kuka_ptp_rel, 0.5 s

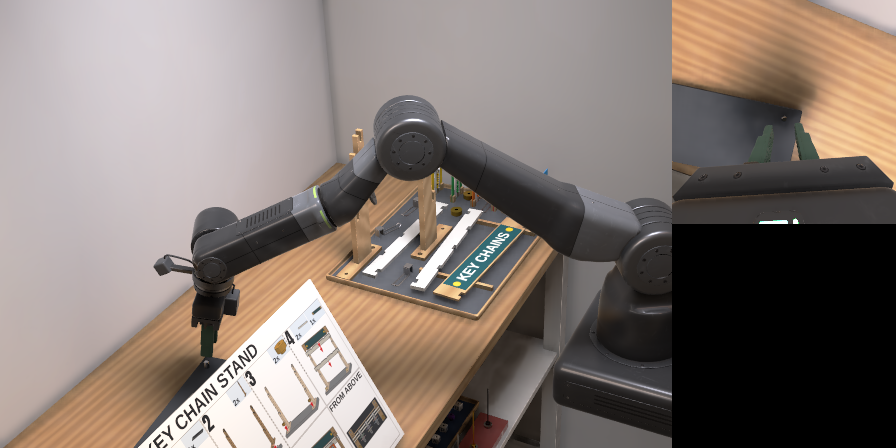R joints -32 65 46 -2 57 7, 719 330 75, 18 8 -98, 43 -90 0, 30. Torso joints 489. Base. Camera -242 1352 1107, 47 -72 -51, -86 -51 -8

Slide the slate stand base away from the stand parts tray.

PTP_REL {A1 -0.03, A2 0.08, A3 0.03, A4 -0.05, A5 -0.36, A6 0.05}
